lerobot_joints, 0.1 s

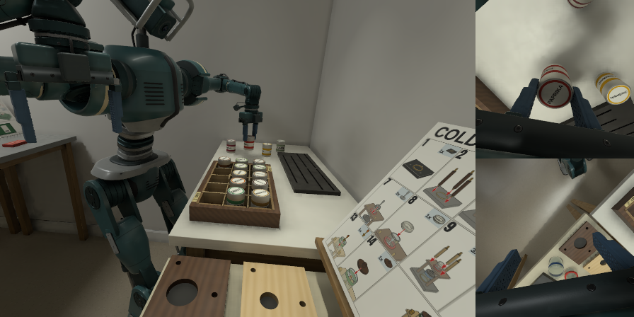R joints 120 93 -88 133 -68 114 -120, 258 -361 263, -1 0 -100, 26 97 0, 110. L joints 83 101 -88 136 87 -85 12, 268 380 112, 1 0 -100, 39 92 0, 48. Torso joints 425. Base. Camera 649 -575 347, -39 86 -32, 90 43 5
{"right_j1.pos": 119.6, "right_j2.pos": 92.6, "right_j3.pos": -87.7, "right_j4.pos": 132.9, "right_j5.pos": -67.7, "right_j6.pos": 114.0, "right_j7.pos": -119.9, "right_grip.pos": 100, "left_j1.pos": 82.6, "left_j2.pos": 101.0, "left_j3.pos": -88.2, "left_j4.pos": 136.2, "left_j5.pos": 86.8, "left_j6.pos": -84.8, "left_j7.pos": 12.4, "left_grip.pos": 44, "t1.pos": 424.7, "forward.pos": 0.0, "left.pos": 0.0, "turn_left.pos": 0.0}

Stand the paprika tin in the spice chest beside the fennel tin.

{"right_j1.pos": 119.6, "right_j2.pos": 92.6, "right_j3.pos": -87.7, "right_j4.pos": 132.9, "right_j5.pos": -67.7, "right_j6.pos": 114.0, "right_j7.pos": -120.0, "right_grip.pos": 100, "left_j1.pos": 85.5, "left_j2.pos": 95.7, "left_j3.pos": -82.4, "left_j4.pos": 137.3, "left_j5.pos": 92.5, "left_j6.pos": -91.6, "left_j7.pos": 18.8, "left_grip.pos": 36, "t1.pos": 424.7, "forward.pos": 0.0, "left.pos": 0.0, "turn_left.pos": 0.0}
